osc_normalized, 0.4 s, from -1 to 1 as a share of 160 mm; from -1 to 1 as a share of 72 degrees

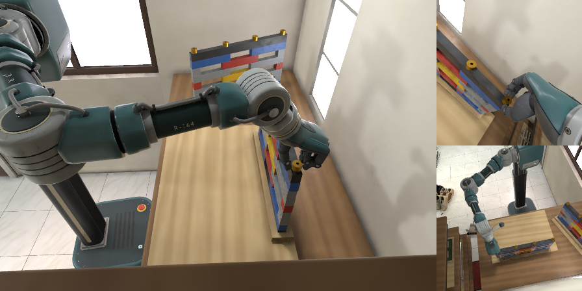R 640 -429 299, -1 -1 -100, 100 8 -1, 22, tips 15 29 124, 24 65 125, 6 65 125, -10 41 60, -21 39 56. Base. Camera 417 -797 743, 11 71 -70, 99 -17 -2

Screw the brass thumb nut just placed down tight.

[-0.003, -0.002, -0.003, 0.002, -0.002, 0.424, 0.67, -0.001, 0.026, 0.000, 0.000, -0.023, 0.000, 0.006, -0.019, 0.000, 0.000, -0.006, 0.033, -0.002, -0.001, 0.016, 0.000, 0.000, 0.000]
